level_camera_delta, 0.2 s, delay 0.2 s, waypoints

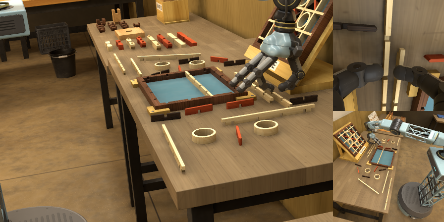R 286 475 1441, -16 99 -3, -96 -16 -22, 13, tips 0 -19 158, 30 124 157, 0 17 161, -30 125 156. Camera 508, -3 34 94, 100 9 0

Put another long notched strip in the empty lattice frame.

R500504500500500500499t500501500i500500500m500499500r500499501
